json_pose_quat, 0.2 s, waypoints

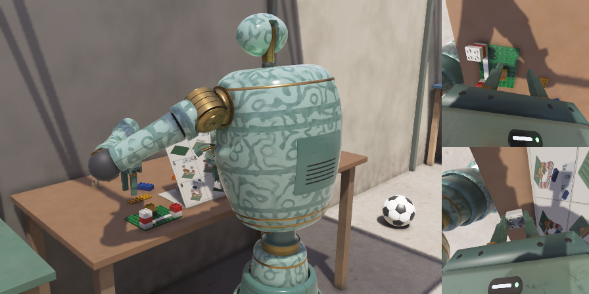R 327 0 87, -1 1 -100, 100 5 -1, 31. L 420 322 112, 0 1 -100, 100 3 0, 51. Base. Camera -960 955 692, 77 -58 -28, -60 -80 -1
{"right": {"position": [0.327, 0.000, 0.087], "rotation": [0.008, -0.690, -0.723, 0.001], "gripper": 0.031}, "left": {"position": [0.420, 0.322, 0.112], "rotation": [0.004, -0.695, -0.719, -0.003], "gripper": 0.051}, "base": [0.000, 0.000, 0.000]}

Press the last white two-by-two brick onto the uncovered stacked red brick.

{"right": {"gripper": 0.022}, "left": {"position": [0.421, 0.321, 0.112]}, "base": [-0.004, 0.042, -0.035]}
